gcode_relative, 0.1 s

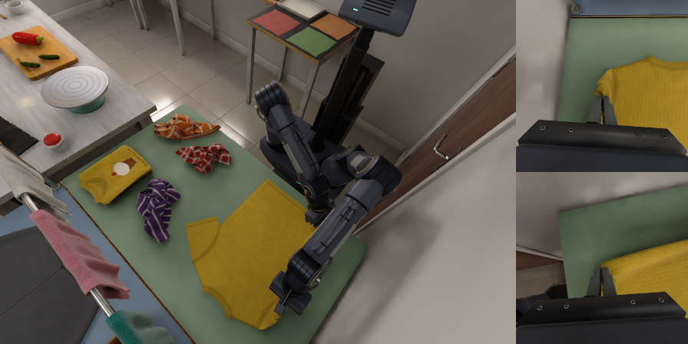R 343 257 857, 6 45 -89, 99 -13 0, 4. L 661 300 892, 38 14 -91, 1 -99 -15, 3. Base. Camera 770 219 1747, -43 -29 -86, -65 75 7

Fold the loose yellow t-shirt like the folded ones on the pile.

T1 G91 G1 X-0.1 Y-5.4 Z3.7 A0.6 B-0.1 C0.5 S2.7
T2 G91 G1 X0.3 Y-10.3 Z6.8 A1.0 B0.3 C0.2 S2.8
